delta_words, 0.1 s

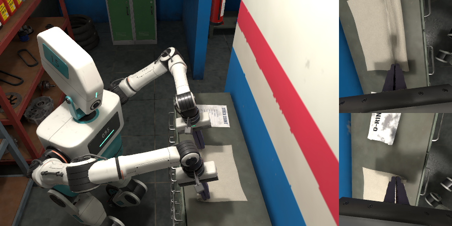R 130 884 485, 30 95 0, -95 30 -2, 4. L 133 886 714, 29 96 0, -96 29 -2, 2. Base. Camera 914, 0 70 72, 100 0 0

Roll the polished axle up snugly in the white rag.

R right 1 down 1 tipaway 0 open 13 L right 0 tipaway 0 open 11
